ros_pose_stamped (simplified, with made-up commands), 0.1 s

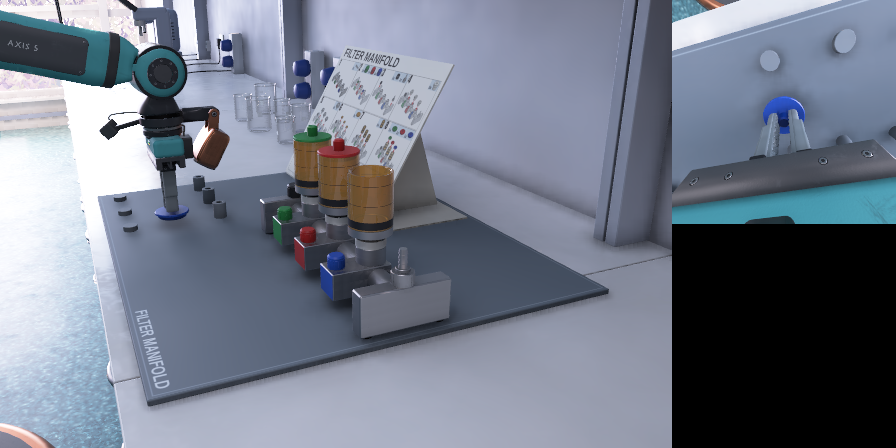R 529 55 46, 0 0 -100, -2 100 0, 15. Base. Camera 410 -1029 391, 34 87 -35, 93 -37 -2
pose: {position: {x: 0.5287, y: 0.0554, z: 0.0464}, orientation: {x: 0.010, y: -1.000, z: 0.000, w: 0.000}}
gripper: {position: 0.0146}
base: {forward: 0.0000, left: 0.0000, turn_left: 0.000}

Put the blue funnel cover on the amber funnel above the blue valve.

pose: {position: {x: 0.5293, y: 0.0555, z: 0.0490}, orientation: {x: 0.010, y: -1.000, z: 0.000, w: 0.000}}
gripper: {position: 0.0077}
